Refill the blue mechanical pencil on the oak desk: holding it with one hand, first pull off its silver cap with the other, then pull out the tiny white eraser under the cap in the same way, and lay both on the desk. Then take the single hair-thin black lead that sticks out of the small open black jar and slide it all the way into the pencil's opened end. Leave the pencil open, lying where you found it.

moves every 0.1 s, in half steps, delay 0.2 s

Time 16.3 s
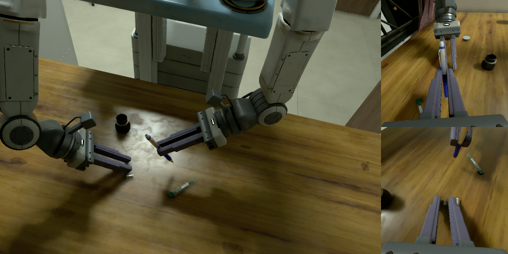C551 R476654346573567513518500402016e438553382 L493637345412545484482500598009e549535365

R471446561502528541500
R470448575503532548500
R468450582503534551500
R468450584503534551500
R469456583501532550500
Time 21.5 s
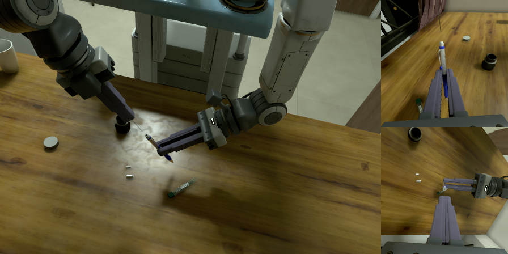C551 R481609343546589505587454516000e453513402 L493637345412545484482500598009e549535365

hold
R503504500500500497500
R503506500502500496500
R503510500502500496500
R506510500
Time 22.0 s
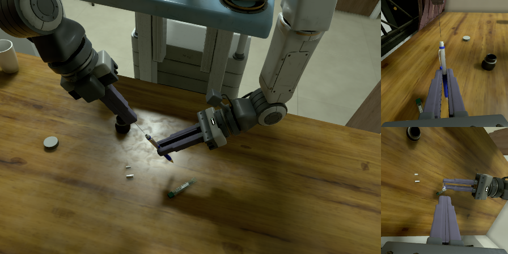C551 R481610343547588505587453516000e453514401 L493637345412545484482500598009e549535365

R507514502
R510516502
R511522501
R514528504
R517532504
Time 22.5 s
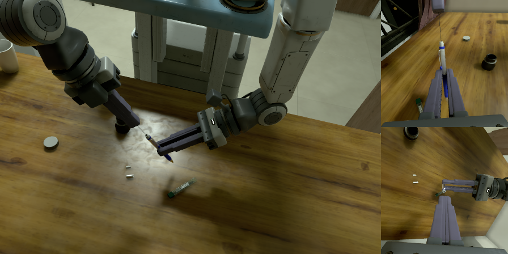C551 R483614343548588506586452516000e453515400 L493637345412545484482500598009e549535365

R517532504
R515532502
R514528504
R510520502
hold
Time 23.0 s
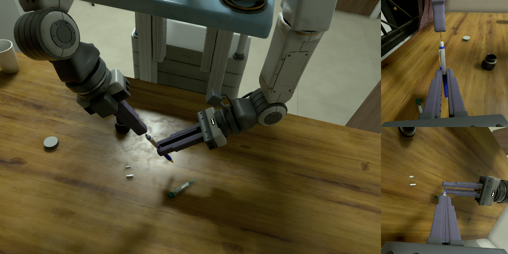C551 R486620344548588506586452515000e455518397 L493637345412545484482500598009e549535365

hold
R500500500
hold
hold
R500500500500500500524
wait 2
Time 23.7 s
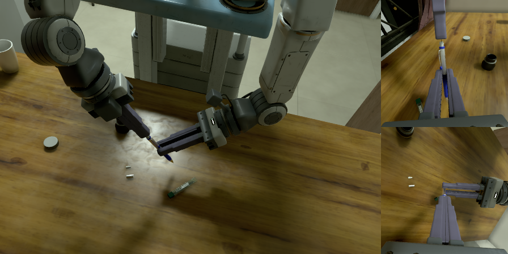C551 R487622344548588506586452515011e455519397 L493637345412545484482500598009e549535365

hold
R494490500
R487474498
R473452494 L501502499505496493500
R462432493 L503508495510490484500
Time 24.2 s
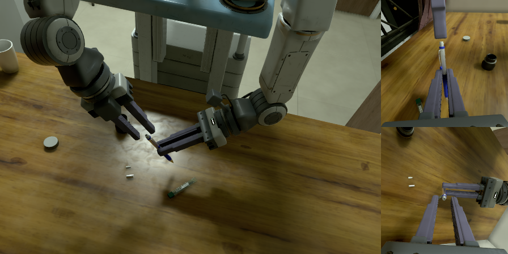C551 R486620344548588506586452516024e455518398 L493637345412545484482500598009e549535365

R447426491 L505514490518484468500
R433432487 L508520485523476456500
R423442485 L511522482527472446500
R415452485 L514524485529470442500
R421460487 L515522487530470444500
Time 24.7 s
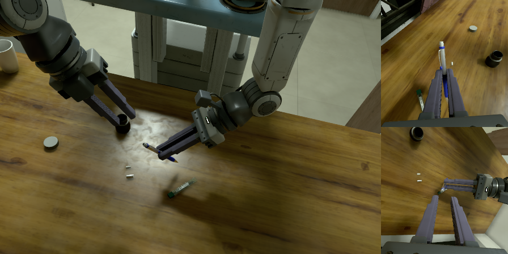C551 R474606342548588505586452516024e449514402 L494640343428566481469493595009e541526370

R437472489 L513520488527472449500
R455480492 L513516488523474453500
R472488495 L512512489520478459500
R485492498 L510510491516480467500
L509508492515482471500
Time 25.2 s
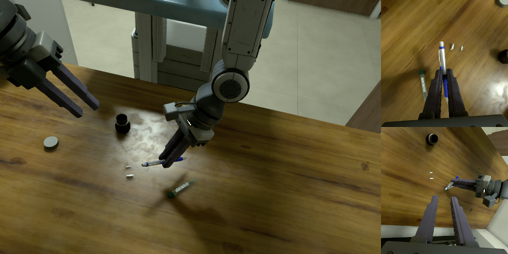C551 R462600340548588506586452515024e443514402 L497644341461591486448491585009e529519377

L507508493514484474500
L507508493513484472500
L509510495515484471500
L512512495515482468500
L513516494515482468500
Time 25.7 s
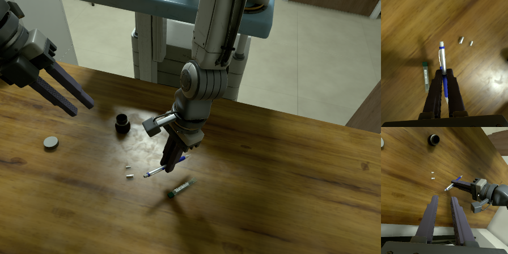C551 R461599339548588506586452515024e443514402 L498646339482598492437494578009e522520378

L512534495512486474500
L510554496508490482500
L504558499505494490500
L503548500
L500528500
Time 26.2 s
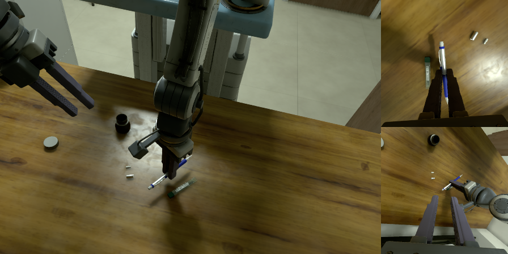C551 R461600339548588506586452515024e443514402 L500654338499600500430499571009e516528374

hold
L500504500
hold
hold
L500500500500500500515
hold
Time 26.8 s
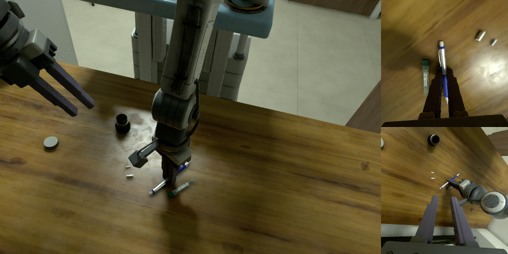C551 R461599339548588506586452515024e443514402 L500658338500600500429500571009e516531373

hold
hold
L500488500
L500464500
L500434500
L500410500
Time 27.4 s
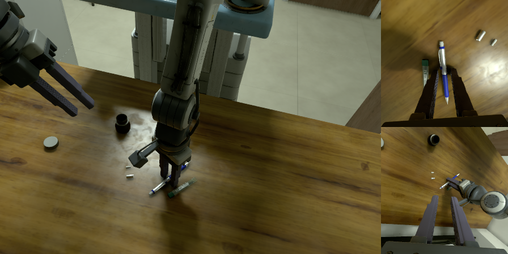C551 R461600339548588506586452515024e443514402 L500657338500600500429500571024e516530374

L501404501
L501410501
L501430501
L500458500
hold
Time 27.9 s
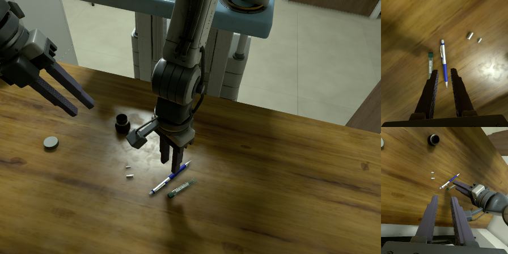C551 R461599339548588506586452515024e443514402 L501639338500600500429500571024e519517382

hold
hold
R500500500
hold
hold
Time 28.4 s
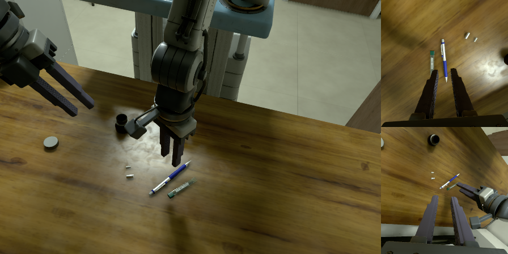C551 R461599339548588506586452515024e443514402 L500635338500600500429500571024e520516383

hold
hold
hold
hold
hold
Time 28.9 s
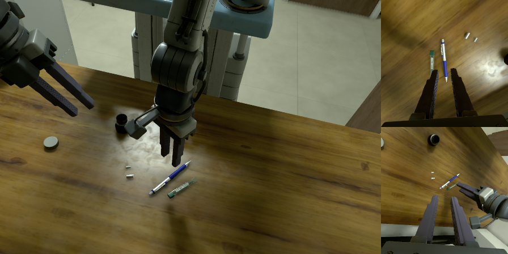C551 R461600339548588506586452515024e443514402 L500635338500600500429500571024e520516383

done
